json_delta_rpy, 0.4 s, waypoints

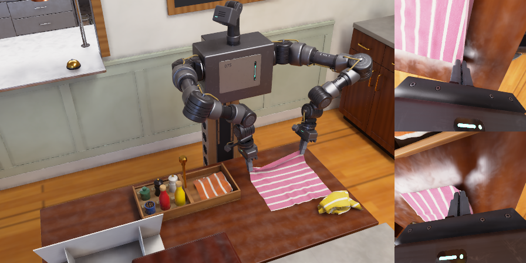R 439 -83 57, 13 11 -99, -99 0 -13, 2. L 419 197 57, 13 -22 -97, -99 0 -13, 2. Base. Camera 1726 -731 1272, -78 25 -57, 33 94 -4

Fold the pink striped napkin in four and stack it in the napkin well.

{"right": {"position": {"x": -30.1, "y": 0.1, "z": -26.7}, "rotation": {"roll": -0.1, "pitch": -1.4, "yaw": 0.0}, "grip": 0.04}, "left": {"position": {"x": -27.9, "y": 0.0, "z": -22.2}, "rotation": {"roll": 0.0, "pitch": -1.7, "yaw": 0.0}, "grip": 0.04}}
